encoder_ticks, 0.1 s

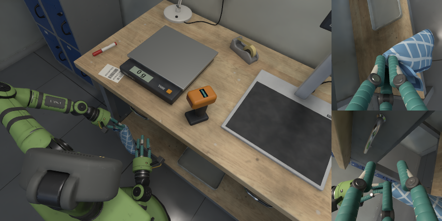R joints -30 -7 -37 120 -141 14 -32, 361 124 735, 77 64 1, 57 -67 -46, 37. L joints 6 100 -48 126 -43 13 -106, 367 275 681, 43 -58 -69, -90 -23 -36, 7. Torso joints 531. Camera 92 -179 1616, 44 31 -84, 61 -79 3
1710,1971,1631,3412,438,2212,1680,37,2114,3187,1505,3479,1554,2195,844,7,531

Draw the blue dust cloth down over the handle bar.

1709,1969,1631,3415,436,2215,1680,37,2115,3189,1505,3481,1556,2195,844,8,533
